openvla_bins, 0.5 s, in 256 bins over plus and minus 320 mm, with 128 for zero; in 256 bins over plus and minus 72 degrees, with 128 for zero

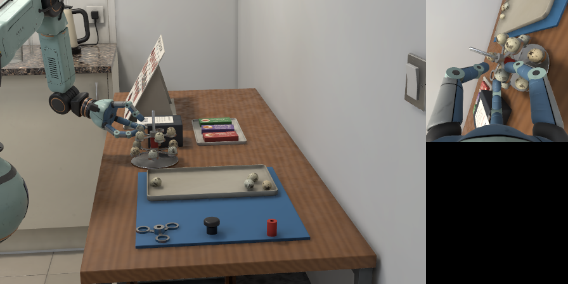R -221 -47 1934, 91 33 -23, -21 88 42, 32, tips 0 -25 146, 21 12 146, -21 11 146. Base. Camera 637, -1 -95 -30

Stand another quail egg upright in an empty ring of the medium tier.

128 128 128 126 129 124 76 128 128 128 128 128 128 128 128 128 128 128 128
